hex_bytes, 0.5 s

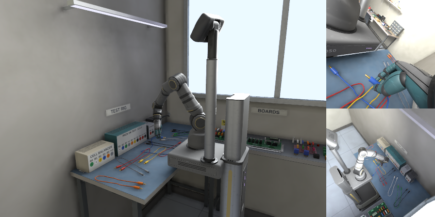R -34 493 1333, 11 99 1, -18 3 -98, 6, tips 12 30 104, 17 50 106, 3 49 104. Base. Camera 625, 0 22 98, 100 2 0

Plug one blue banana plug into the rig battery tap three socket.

825707780823830891FFF800800800800800800800800800800800800
